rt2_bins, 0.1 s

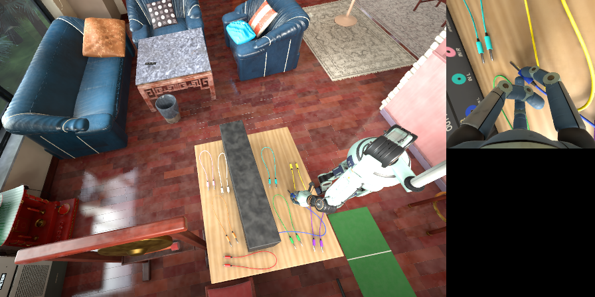R 535 96 32, 27 -54 -80, -37 71 -60, 18, tips 0 28 101, 11 4 147, -9 3 147. Base. Camera 918 402 1254, -2 -51 -86, -98 20 -9

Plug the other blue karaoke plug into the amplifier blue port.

0 128 128 134 128 128 128 250 128 128 128 128 128 128 128 128 128 128 128 128
